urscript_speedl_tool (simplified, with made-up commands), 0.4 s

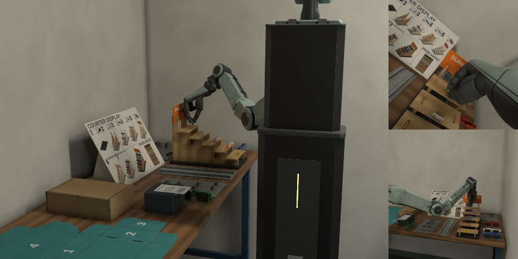R -12 450 2308, -7 100 1, -95 -7 32, 0, tips 19 48 148, 30 64 150, 8 64 149, -13 51 67. Base. Camera 656, 0 21 98, 100 1 0

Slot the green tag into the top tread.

speedl(in_tool([-0.016, 0.010, 0.031, 0.00, 0.00, 0.00]), a=5)
rq_move(254)
set_thumb([0.000, 0.000, 0.000])
set_index([0.000, 0.000, 0.000])
set_middle([0.000, 0.000, 0.000])
set_ring([0.000, 0.000, 0.000])
set_base([0.000, 0.000, 0.000])
